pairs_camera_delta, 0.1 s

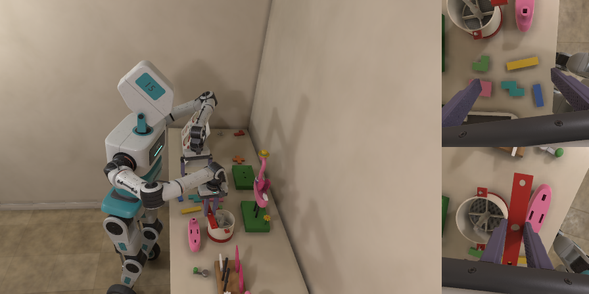R -53 312 1545, -12 81 57, -95 8 -31, 29. L -128 164 1709, -4 92 40, -95 9 -30, 128. Base. Camera 1343, 11 -81 -57

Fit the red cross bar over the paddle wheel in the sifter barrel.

R: position x=+40 y=-14 z=+31 rotation rx=+0.1 ry=-0.5 rz=-1.0 grip=-29 | L: position x=+0 y=+0 z=+0 rotation rx=-0.1 ry=+0.0 rz=+0.1
